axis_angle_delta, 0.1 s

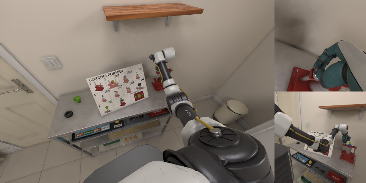R 600 -504 200, 2 0 -100, 91 -42 1, 0, tips 26 51 115, 22 61 125, 6 62 125, -10 41 60, -21 40 54. Base. Head -27 48. Camera 68 -41 698, 59 -30 -75, -45 -89 0

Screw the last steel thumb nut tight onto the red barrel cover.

position: -0.7 -0.2 -0.1; rotation: -0.20 0.96 0.19 0.7; gripper: 4.6; thumb: -1.3 -3.9 0.8; index: 0.1 1.4 0.2; middle: 0.0 1.3 0.0; ring: 0.0 -0.1 0.6; little: 0.0 -0.1 0.4
base: 0.0 0.0 0.0
